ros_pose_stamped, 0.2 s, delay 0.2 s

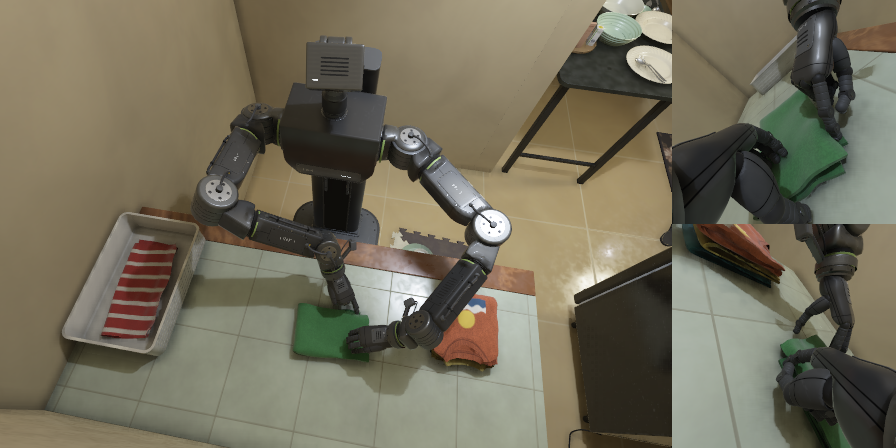R 455 114 871, 0 0 -100, 80 60 0, 0, tips 28 66 79, 24 92 102, 4 34 54, -9 31 50, -19 31 46. L 558 184 887, 3 -17 -99, -21 96 -17, 57, tips 12 -5 104, 18 -74 105, 4 -74 105, -10 -74 103, -23 -73 92. Base. Camera 760 122 1909, -46 -7 -89, -18 98 2
right_pose: {position: {x: 0.4549, y: 0.1137, z: 0.8714}, orientation: {x: 0.446, y: 0.895, z: 0.001, w: 0.001}}
right_gripper: {position: 0.0000}
right_thumb: {thumb_x: 0.0279, thumb_y: 0.0658, thumb_z: 0.0792}
right_index: {index_x: 0.0242, index_y: 0.0924, index_z: 0.1017}
right_middle: {middle_x: 0.0045, middle_y: 0.0337, middle_z: 0.0541}
right_ring: {ring_x: -0.0085, ring_y: 0.0314, ring_z: 0.0497}
right_little: {little_x: -0.0188, little_y: 0.0312, little_z: 0.0457}
left_pose: {position: {x: 0.5584, y: 0.1836, z: 0.8868}, orientation: {x: -0.109, y: 0.990, z: -0.085, w: 0.008}}
left_gripper: {position: 0.0566}
left_thumb: {thumb_x: 0.0125, thumb_y: -0.0046, thumb_z: 0.1044}
left_index: {index_x: 0.0176, index_y: -0.0741, index_z: 0.1050}
left_middle: {middle_x: 0.0035, middle_y: -0.0737, middle_z: 0.1051}
left_ring: {ring_x: -0.0101, ring_y: -0.0740, ring_z: 0.1026}
left_little: {little_x: -0.0227, little_y: -0.0728, little_z: 0.0923}
base: {forward: 0.0000, left: 0.0000, turn_left: 0.000}

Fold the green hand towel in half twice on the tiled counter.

right_pose: {position: {x: 0.4550, y: 0.1136, z: 0.8706}, orientation: {x: 0.446, y: 0.895, z: -0.001, w: 0.000}}
right_thumb: {thumb_x: 0.0275, thumb_y: 0.0663, thumb_z: 0.0795}
right_index: {index_x: 0.0240, index_y: 0.0907, index_z: 0.1026}
right_middle: {middle_x: 0.0044, middle_y: 0.0337, middle_z: 0.0540}
right_ring: {ring_x: -0.0086, ring_y: 0.0315, ring_z: 0.0496}
right_little: {little_x: -0.0186, little_y: 0.0312, little_z: 0.0456}
left_pose: {position: {x: 0.5594, y: 0.1827, z: 0.8802}, orientation: {x: -0.115, y: 0.990, z: -0.078, w: 0.008}}
left_gripper: {position: 0.0560}
left_thumb: {thumb_x: 0.0129, thumb_y: -0.0050, thumb_z: 0.1042}
left_index: {index_x: 0.0176, index_y: -0.0731, index_z: 0.1050}
left_middle: {middle_x: 0.0035, middle_y: -0.0739, middle_z: 0.1047}
left_ring: {ring_x: -0.0101, ring_y: -0.0742, ring_z: 0.1026}
left_little: {little_x: -0.0228, little_y: -0.0750, little_z: 0.0914}
base: {forward: -0.0002, left: 0.0001, turn_left: 0.000}
